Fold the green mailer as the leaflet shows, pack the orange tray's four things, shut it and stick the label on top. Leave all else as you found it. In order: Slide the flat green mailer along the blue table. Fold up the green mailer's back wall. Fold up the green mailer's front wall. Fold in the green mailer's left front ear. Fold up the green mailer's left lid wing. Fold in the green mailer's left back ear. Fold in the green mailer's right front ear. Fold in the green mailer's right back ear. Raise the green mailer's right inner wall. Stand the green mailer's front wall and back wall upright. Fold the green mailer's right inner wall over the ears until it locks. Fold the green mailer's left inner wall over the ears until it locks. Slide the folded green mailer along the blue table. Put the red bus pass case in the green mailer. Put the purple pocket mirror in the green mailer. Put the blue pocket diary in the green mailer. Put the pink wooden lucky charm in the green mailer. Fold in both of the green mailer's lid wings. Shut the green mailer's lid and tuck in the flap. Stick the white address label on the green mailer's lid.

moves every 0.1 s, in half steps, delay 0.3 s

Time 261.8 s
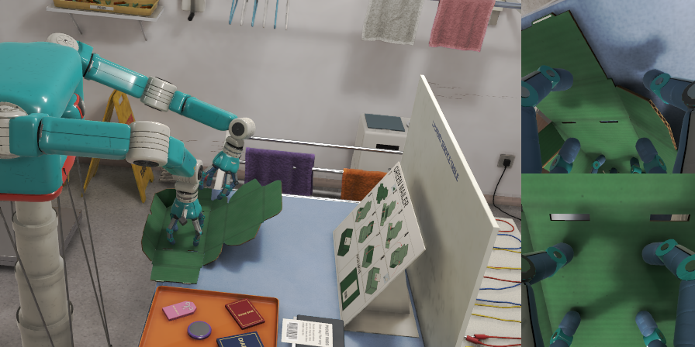C529 R469762637499600501430499572077t500455623i545500623m500545623r455500623e452664583 L487756687466591478584540536078t500545623i545500623m500454623r454500623e438693723

Ri485500500m500500501 L483482476500502500500
L469474477503510499500e493508537
Ri486500500 L457470474504520497500t500500501e495506536
L452480462506530496500t500499501e495504513
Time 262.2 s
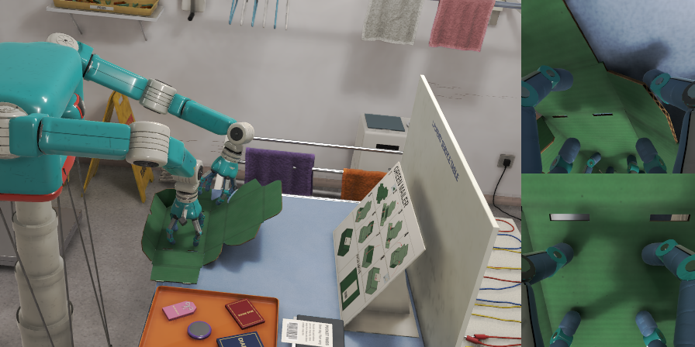C529 R469762637499600501430499572077t500455623i544500623m500545623r455500623e452664583 L485754681466591478584540536078t500546623i545500623m500454623r454500623e438694722

L456492451508538493500
R497530496i487500500r507500500 L471510443509542491500t500498500
L487526446506540492500
L499532457504530496500t500497500
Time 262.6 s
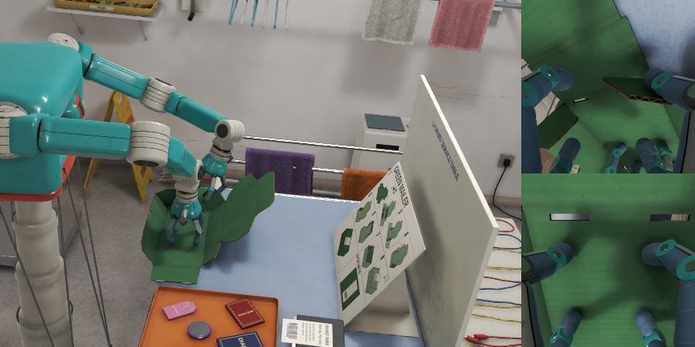C529 R469762637499600501430499572077t500455623i544500623m500545623r455500623e452664583 L475750674467594489592535519079t500547623i545500623m500454623r454500623e437694725

Rm500501501 L507528472502518496500
Ri488500500 L510516485501508498500
L507508495t500501500
hold
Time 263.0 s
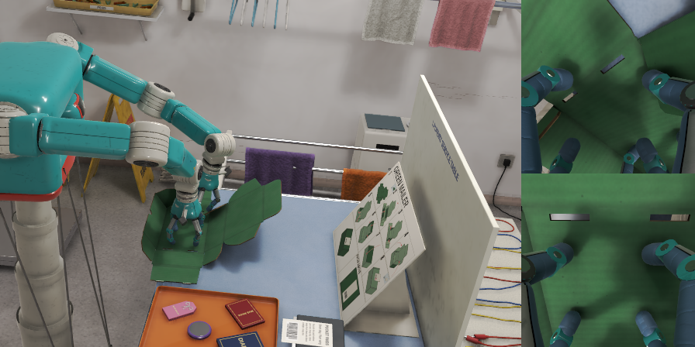C529 R469762637499600501430499572077t500455623i544500623m500545623r455500623e452664583 L474756664470595500595530499076t500544623i545500623m500454623r454500623e438694714

Ri489500500r506500500 L502500501t500502500
L503496504t500502500
R497528496i489500501 L500490509t500503500
R497520496 L497476523
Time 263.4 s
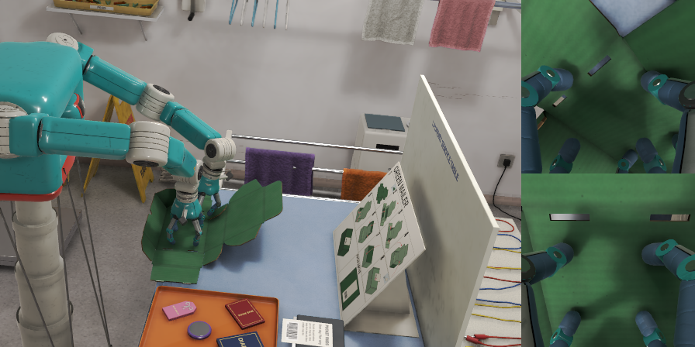C529 R469762637499600501430499572077t500455623i544500623m500545623r455500623e452664583 L474757664470595501595530499076t500544623i545500623m500454623r454500623e438694712

R496510496i490500501 L494464538
R495490493499498497500 L497454550t500502500
R494468486499492497500i492500500m500501500r503500500 L499448551501494498500t500501500
R489444470499480497500i502500500r497500500e498448468 L501450534503484495500t500499500
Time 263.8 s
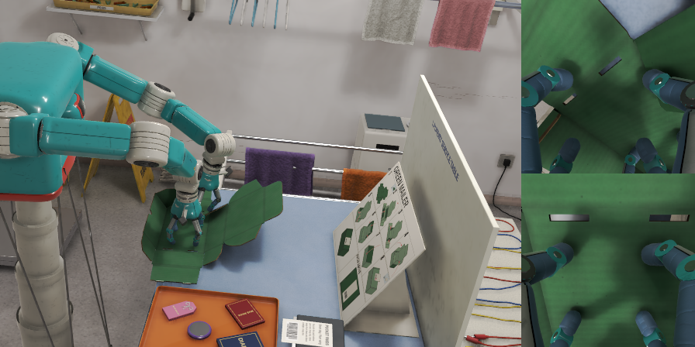C529 R469762636499600500430499572077t500455623i543500624m500546623r457500623e452663582 L474752668471596500596529499078t500546623i545500623m500454623r454500623e438694719

R476438450501468498500i508500499m500500499r495500500e495438448 L499456511503474490500t500499500
R468440430501456498500i509500499r495500500e489438429 L499462484505462485500
R462446420500450500500e483446424 L500472464506454483500
R456454419499450502500i504500500r498500500 L496484455506450483500
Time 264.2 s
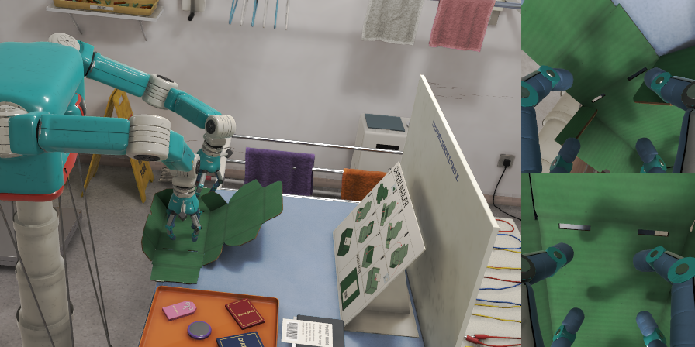C529 R466753630500600500421500561078t500455623i539500624m500546624r458500623e452654575 L474742676475597499596525510078t500546623i545500623m500454623r454500623e438691729

R455462426499454502500 L487498455507450481500
R465472442500466500500 L481512454507450481500
R475482461500478500500 L478524455506454483500
R487490482498488499500 L481538463505462487500
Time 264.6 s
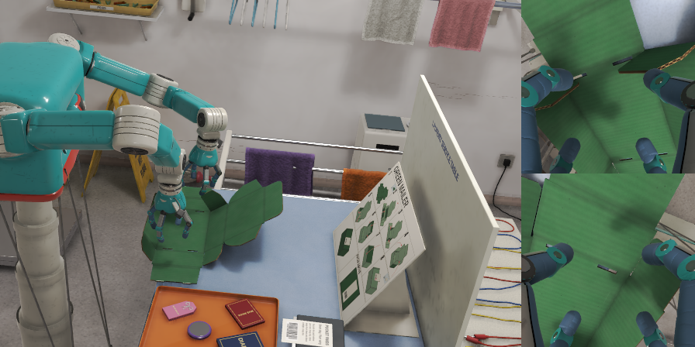C529 R458743613500600500404500529078t500455623i545500623m500546623r455500623e447643558 L474739667488599497589512544078t500546623i545500623m500454623r454500623e438692728

R496496496 L485546472505474491500
L490544484503486495500
L494534490502494496500
R498498499 L496516496
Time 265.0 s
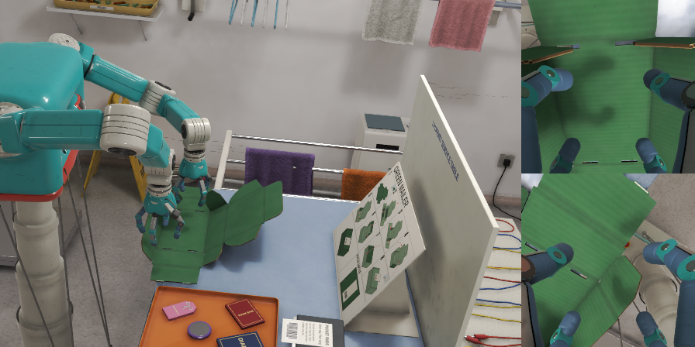C529 R454741608501600500402500519078t500455623i545500623m500546623r455500623e445641553 L470747659498600500574502567078t500546623i545500623m500454623r454500623e436698723

hold
L499498502
hold
R497500501500498500500 L498502499
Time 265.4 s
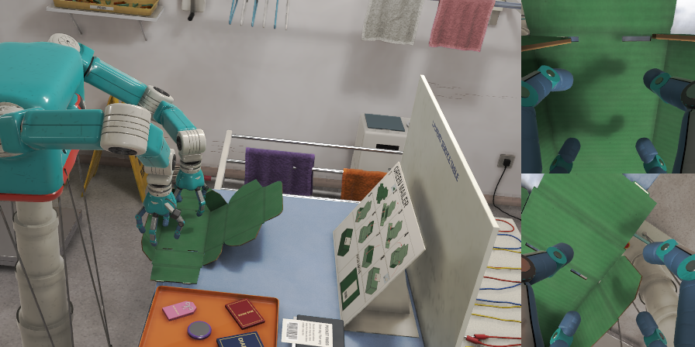C529 R455741608500600500402500519078t500455623i545500623m500546623r455500623e445641553 L470752658500600500572500570078t500546623i545500623m500454623r454500623e435700722

R491506500500492500500 L498510499
R484518501500484500500 L497524501
R480536503499480502500 L498536499
R481548506501480503500e514532521 L501542498498500499500
R492552507502486501500 L500536500
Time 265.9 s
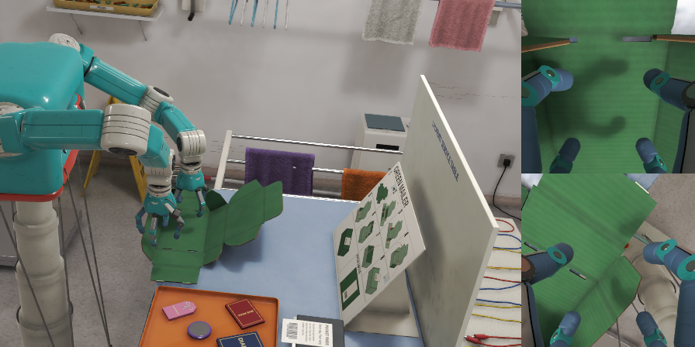C529 R454742608500600500401500515078t500455623i545500623m500546623r455500623e445642554 L470753658500600500572500569078t500546623i545500623m500454623r454500623e435701721

R506544510501494498500 L498528499
R526522511 L498520499
R545502514 L497520501
R555492524500500500500m500499500 L497524501
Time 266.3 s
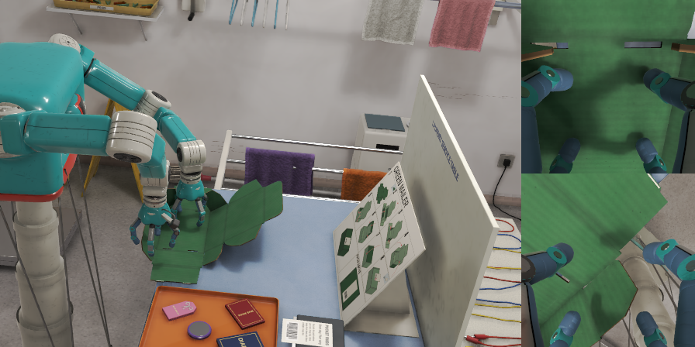C529 R451753609499600500400499503078t500455623i545500623m500546623r455500623e448649558 L470762658500600500572501570078t500546623i545500623m500454623r454500623e433704720

R559490534 L497526501i499500501m500500501r499500501
R549496549
R533506559t500499500m500497500 Lm500500502
R511516562m500497500e511522557 Li499500502
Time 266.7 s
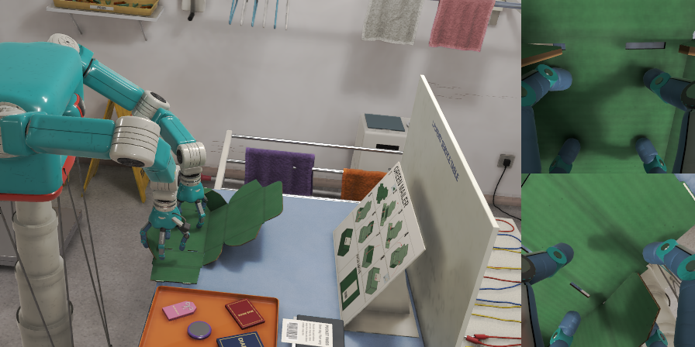C529 R460754613500600500400500502080t500455623i545500623m500548623r455500623e449652562 L470762658500600499572501569078t500546623i546500622m500454622r455500622e433704720

R495524558m500496500e509520558
R486524545 Lr498500502
R485518526m500499501 Li498500502m500500502
R492508512
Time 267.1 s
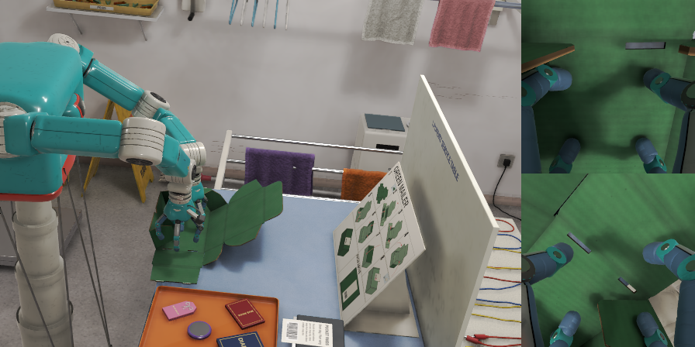C529 R465756626499600500400499502078t500454623i545500623m500546623r455500623e452656573 L470762658499600499572501569078t500546623i546500622m500454622r455500623e433704720

hold
Rm500502500 Lr497500501
hold
R504494496m500503500 Lr496500501
